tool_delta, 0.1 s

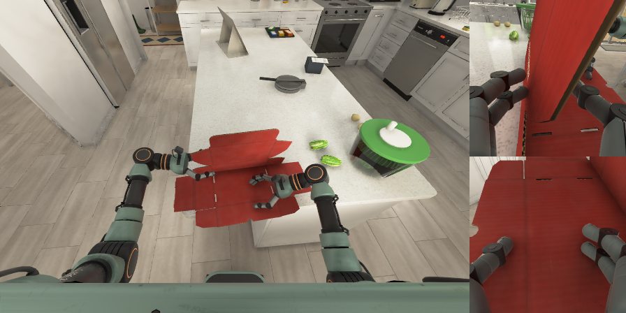R 81 627 307, -84 54 0, -6 -9 99, 80, tips 0 -50 145, 12 48 147, -12 48 147. L -90 541 377, 98 19 2, 2 -1 -100, 49, tips 0 34 146, 12 -33 146, -12 -31 147. Base. Head 0 52. Camera 648, 0 79 62, 100 0 0

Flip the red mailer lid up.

R492499504501499501499t500501501i500500500m500500500 L505477498503506480501t500500500i500500500m500499499 B500500500
